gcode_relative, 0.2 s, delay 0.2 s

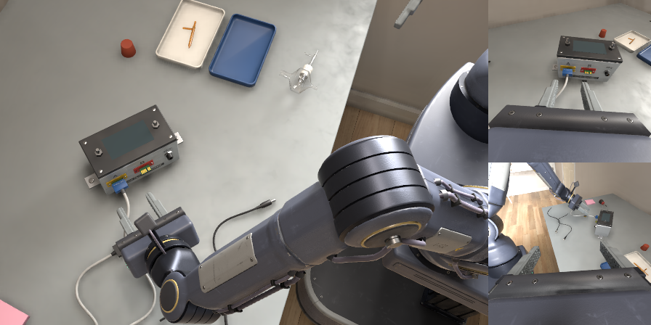R 352 -43 271, 17 89 -43, 99 -17 4, 110. L 551 372 81, 73 -46 -50, -53 -85 0, 42. Camera 299 574 922, 14 -39 -91, -90 -44 5

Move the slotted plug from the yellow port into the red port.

T2 G91 G1 X15.8 Y-6.7 Z-12.9 A0.0 B0.1 C-0.2 S41.6
